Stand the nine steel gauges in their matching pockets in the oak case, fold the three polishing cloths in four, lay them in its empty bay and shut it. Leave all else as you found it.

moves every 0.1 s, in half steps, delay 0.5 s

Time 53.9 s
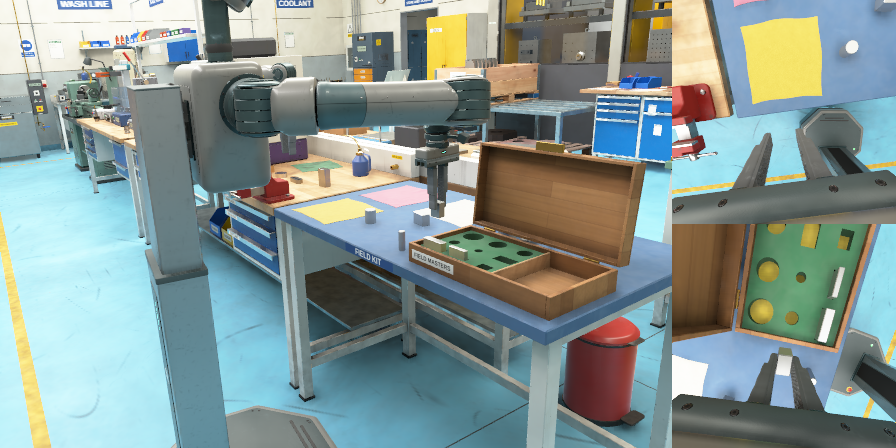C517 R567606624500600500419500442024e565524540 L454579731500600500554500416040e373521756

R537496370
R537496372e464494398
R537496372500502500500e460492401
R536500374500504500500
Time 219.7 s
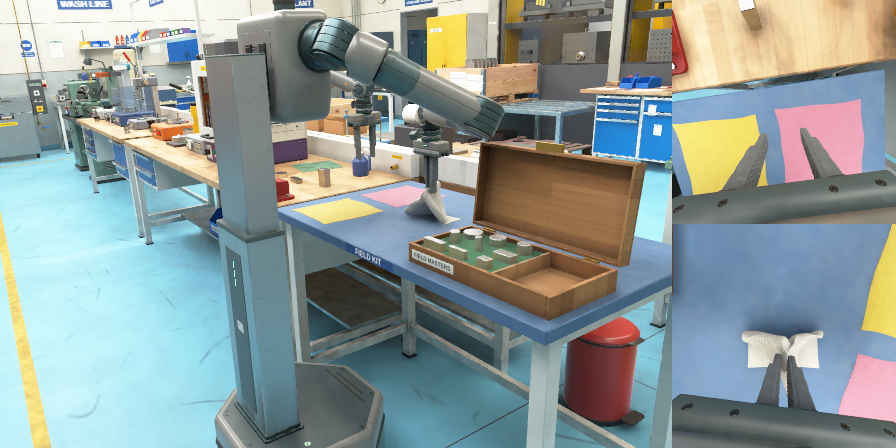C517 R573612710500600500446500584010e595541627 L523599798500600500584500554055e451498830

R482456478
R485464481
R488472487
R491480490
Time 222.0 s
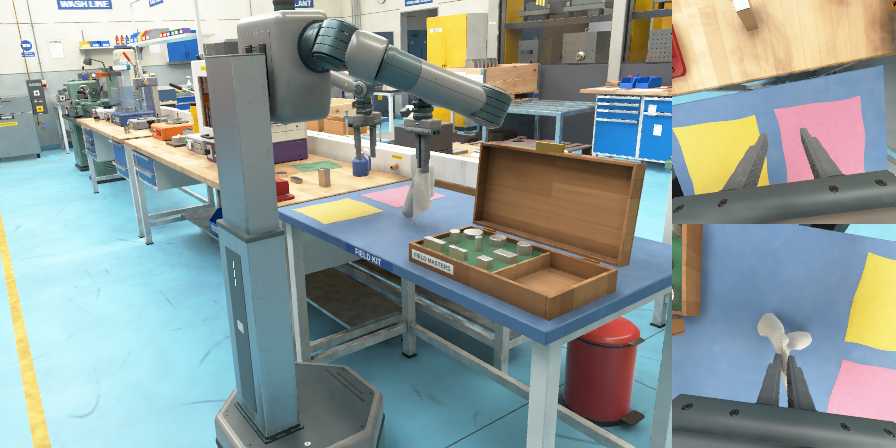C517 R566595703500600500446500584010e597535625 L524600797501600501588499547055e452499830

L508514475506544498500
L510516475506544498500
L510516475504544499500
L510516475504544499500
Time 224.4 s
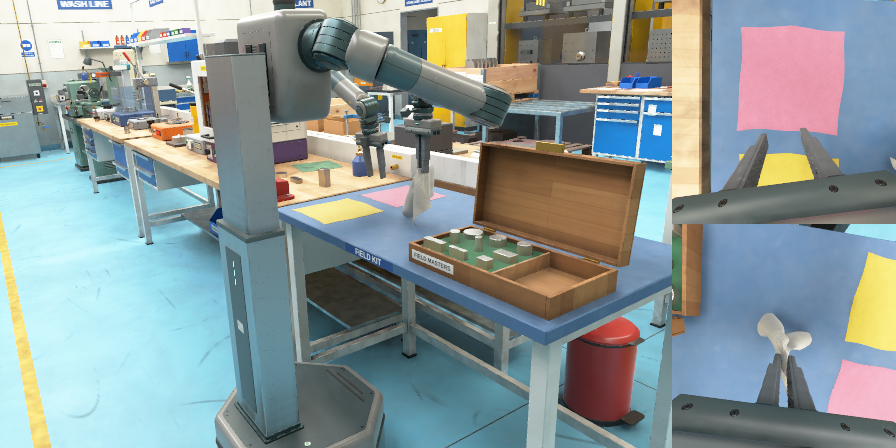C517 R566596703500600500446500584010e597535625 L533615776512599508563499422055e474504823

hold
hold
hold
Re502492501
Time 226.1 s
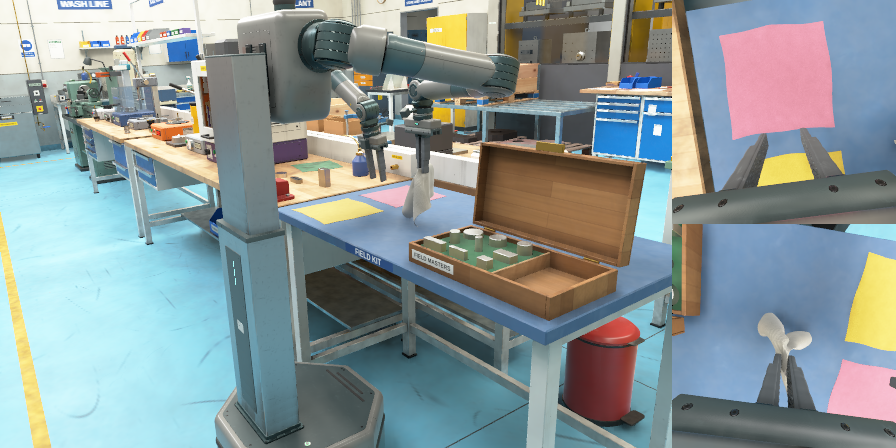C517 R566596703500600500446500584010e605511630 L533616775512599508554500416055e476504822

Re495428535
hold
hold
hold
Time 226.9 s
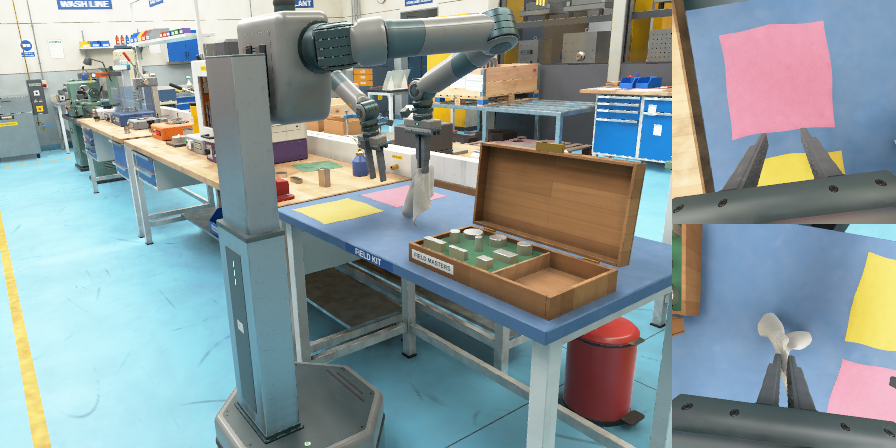C517 R566595703500600500446500584010e605487640 L533616775512599508554500416055e476504822

R505500503
R515502508
R522504513
R532506518
R539508522
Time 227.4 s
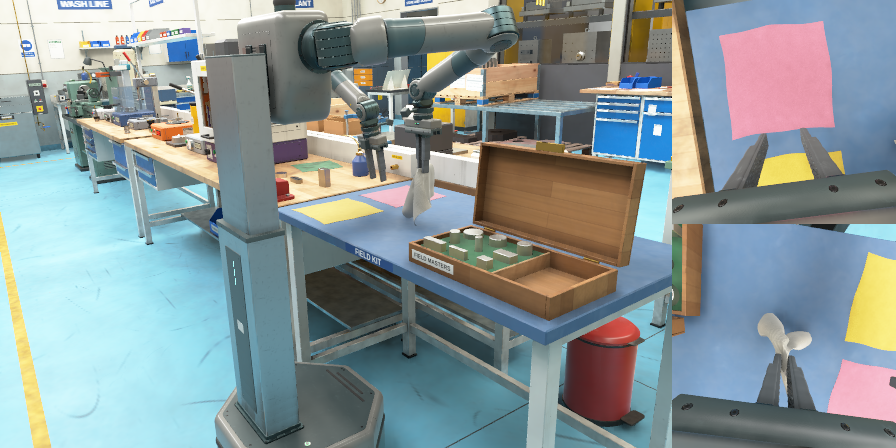C517 R566595703500600500446500584010e605487640 L533616775512599508554500416055e476504822

R545510527e499502511
R550510530
R552510531
R552510531
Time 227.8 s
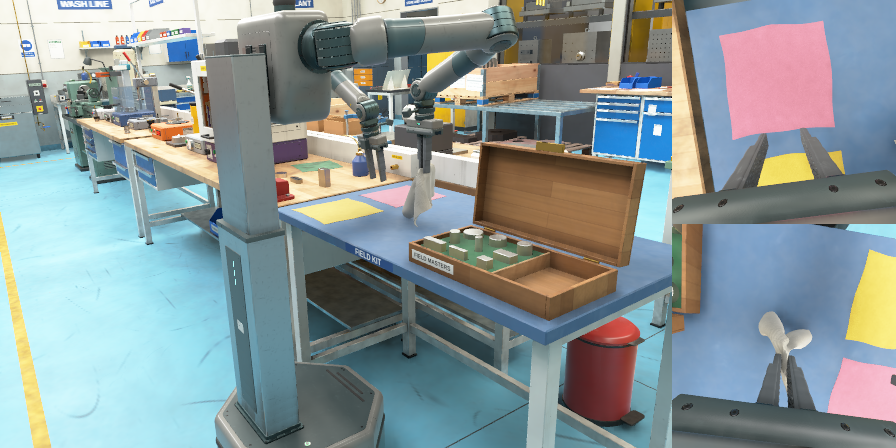C517 R569596705500600500446500584010e605487640 L533616775512599508554500416055e476504822

R552510531
R552510529
R552512529
R552512529
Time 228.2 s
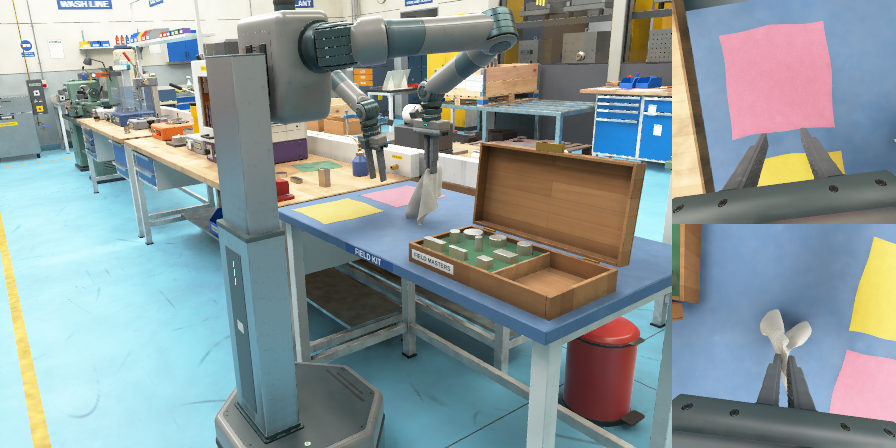C517 R576598709499600500446500584010e605488642 L533616775512599508554500416055e476504822

R552514529e496516522
R550518530e494516524
R548522530
R545528529
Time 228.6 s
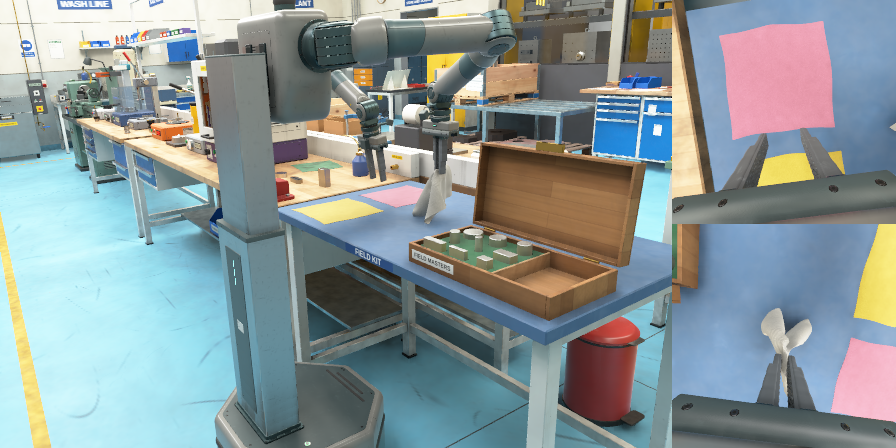C517 R584600714499600500446500584010e605490643 L533616775512599508554500416055e476504822

R543532528
R542536524
R539540522
R535544522
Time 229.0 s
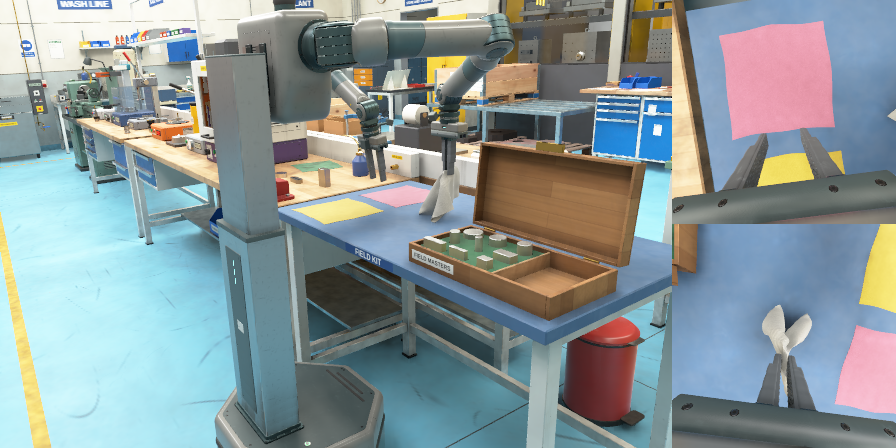C517 R593603720499600500446500584010e604492647 L533616775512599508554500416055e476504822

R532548520
R528550517
R525552514
R522556513e485546527
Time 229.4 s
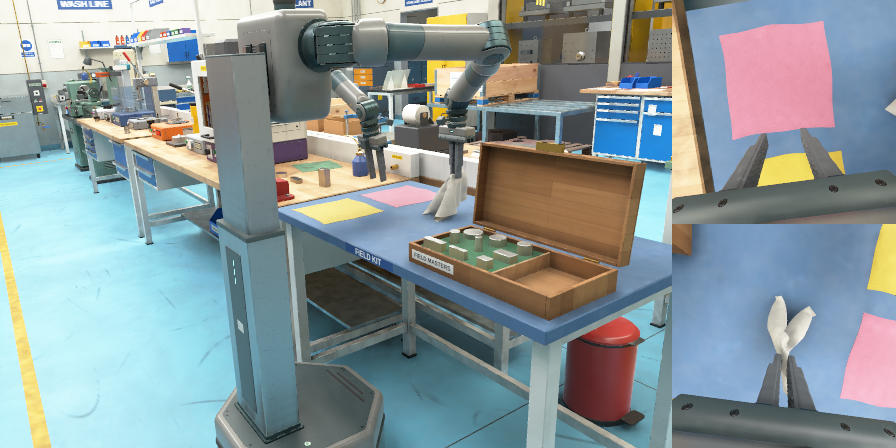C517 R600608724499600500446500584010e603498650 L533616775512599508554500416055e476504822

R519558509e484546525
R514558506e483548529
R510558506
R507556504
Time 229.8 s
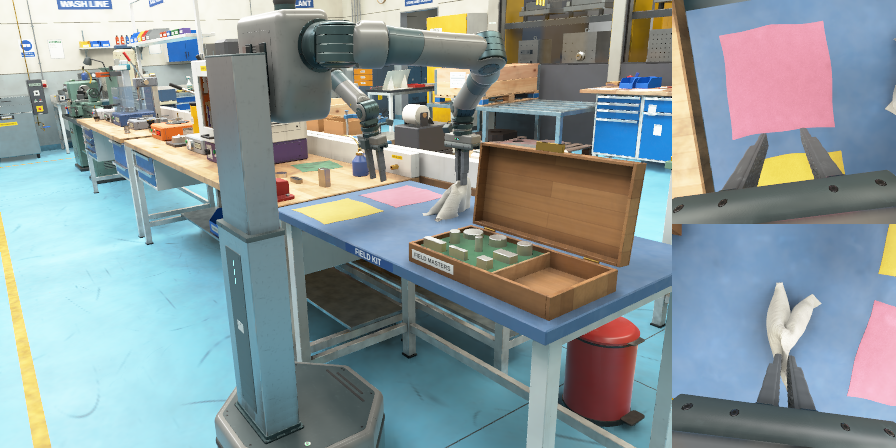C517 R604616727499600500446500584010e601505654 L533616775512599508554500416055e476504822

R507550502
R504542501
R502530501
R502522499
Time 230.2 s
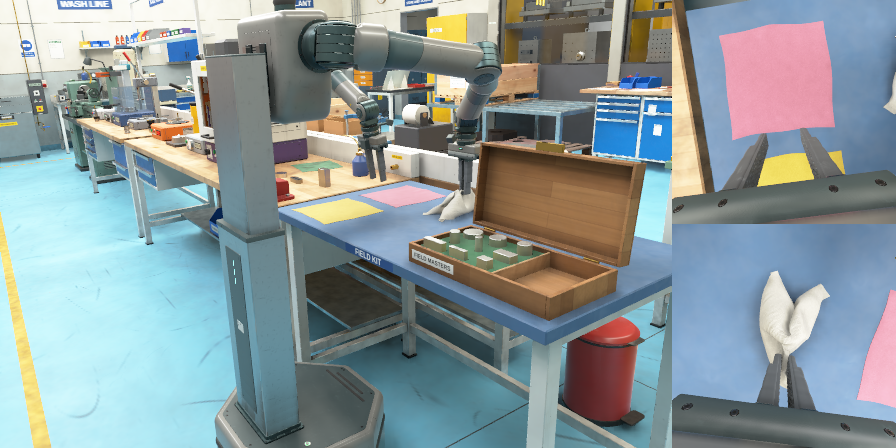C517 R607624729499600500446500584010e599511658 L533616775512599508554500416055e476504822

hold
R499506498
hold
hold
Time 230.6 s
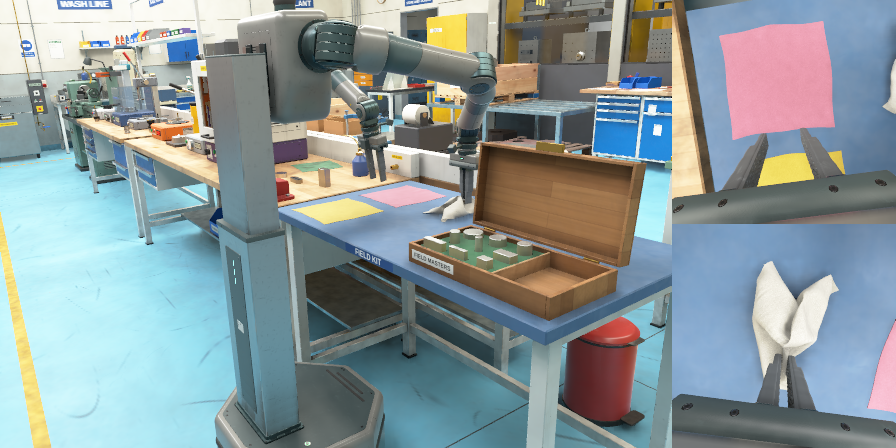C517 R608633729500600500446500584010e597517659 L533616775512599508554500416055e476504822

hold
hold
R497496497500500500530
R497494497
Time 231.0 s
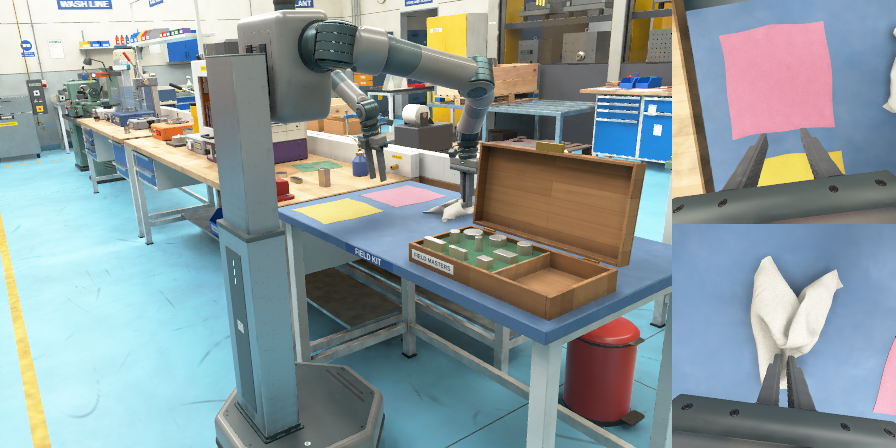C517 R609634730500600500446500584010e596519660 L533616775512599508554500416055e476504822

R499492498
R499494498
hold
hold
R499490498
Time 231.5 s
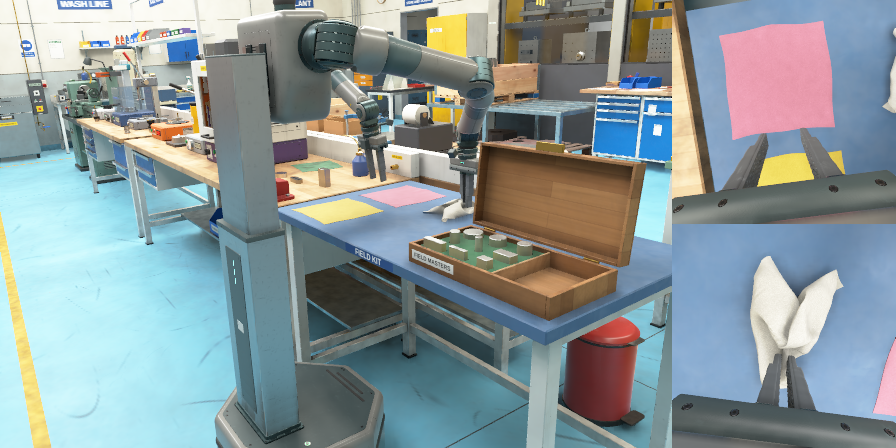C517 R608634730500600500446500584040e596518660 L533616775512599507554500416055e476504822

R499482498
R499464498
R499450496e510466497
R497430497
R493416491
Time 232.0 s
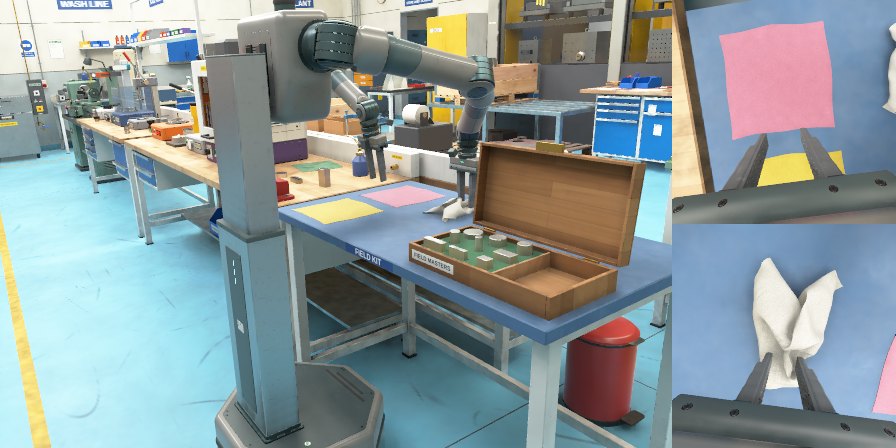C517 R608634730500600500446500584040e596518660 L533616775512599508554500416055e476504822

R480412481
R468416465500500500504
R452434447e522442451
R441452435500500500503e520452445
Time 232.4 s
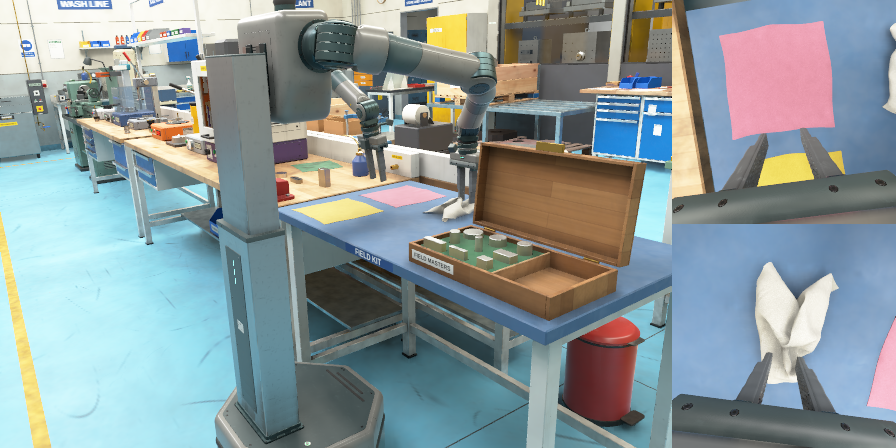C517 R609628729500600500446500584040e598513658 L533616775512599507554500416055e476504822

R432470425e517462448
R427478425e514472446
R427482425e512478447
R430484426499500502503e510480454
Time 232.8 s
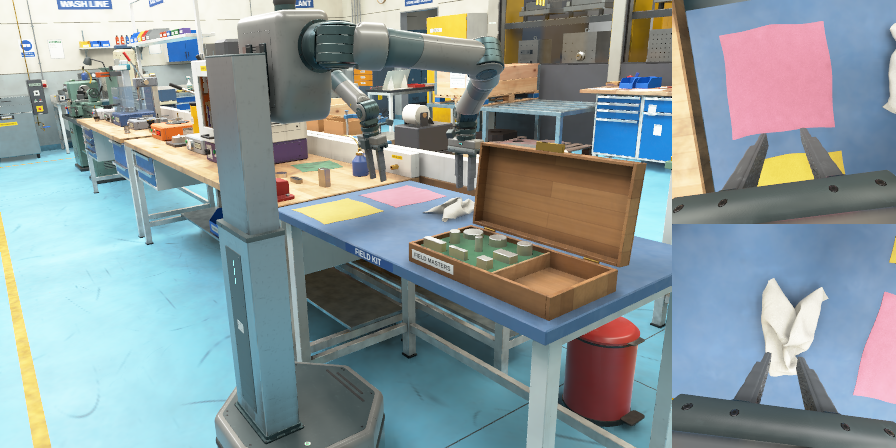C517 R605615726500600500446500584044e602503652 L533616775512599507554500416055e476504822

R438486432
R447488442
R459490455
R469492469
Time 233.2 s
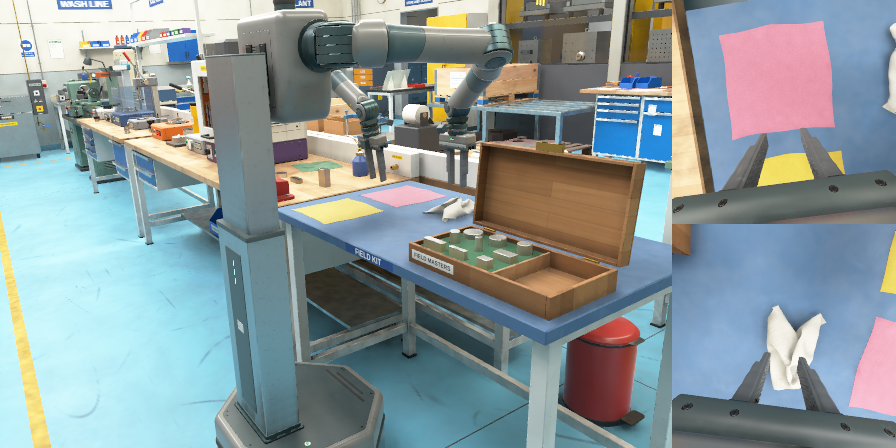C517 R593611713501600500446500584050e604497643 L533616775512599507554500416055e476504822

R482494480
hold
hold
hold
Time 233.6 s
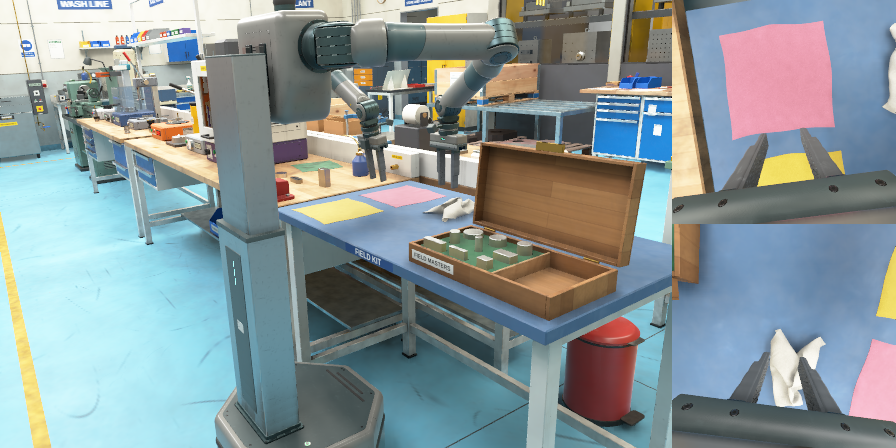C517 R586609705500600500446500584050e606495637 L533616775512599508554500416055e476504822

hold
R498504499
R497510497500498500500
R496522495
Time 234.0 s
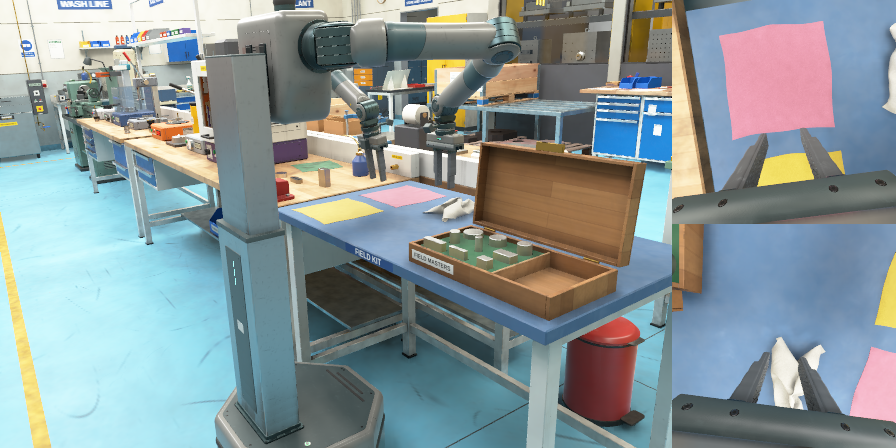C517 R584609703500600500446500584050e606494635 L533616775512599508554500416055e476504822

R498532494502496499503
R500546492502494499500
R499558490500490500500
R499572488500488500500e494566500
R499580488500488500500e492576494
R499582488500490500500
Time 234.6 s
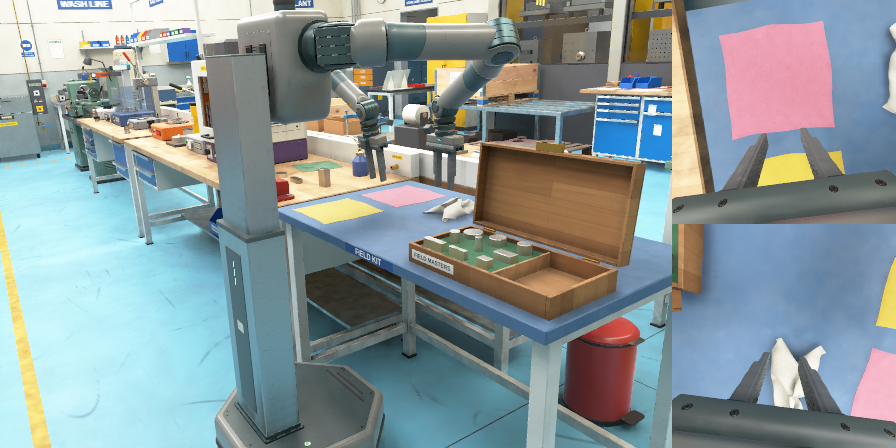C517 R584611703500600500446500584050e606496636 L533616775512599508554500416055e476504822

R501576489502492499503
R500564494
R499552496
R498540499
